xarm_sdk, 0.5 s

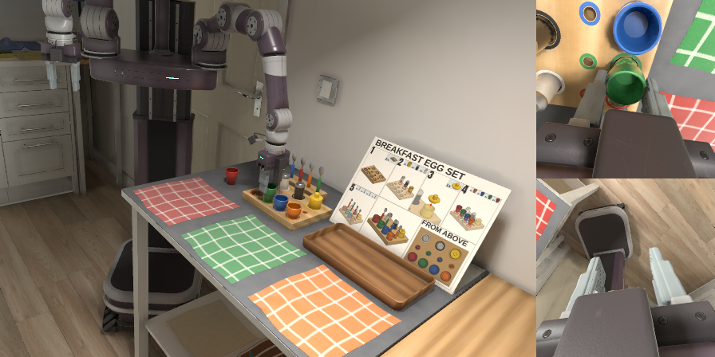R 327 -222 1116, 0 1 -100, 0 -100 -1, 55. L 417 418 877, 0 -1 -100, 61 -79 1, 43. Base. Camera 1655 275 1474, -90 10 -42, 6 99 11
right.set_servo_cartesian([327.0, -221.6, 1116.2, -179.6, 0.1, 0.2])
right.set_gripper_position(499)
left.set_servo_cartesian([416.6, 417.7, 877.3, 179.7, 0.3, 37.6])
left.set_gripper_position(392)
base.move(0.0, 0.0, 0.0)

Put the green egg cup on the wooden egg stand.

right.set_servo_cartesian([327.2, -221.4, 1116.2, -179.6, 0.1, 0.2])
left.set_servo_cartesian([416.5, 416.9, 866.6, 179.7, 0.3, 37.6])
left.set_gripper_position(305)
base.move(0.0, 0.1, 0.0)
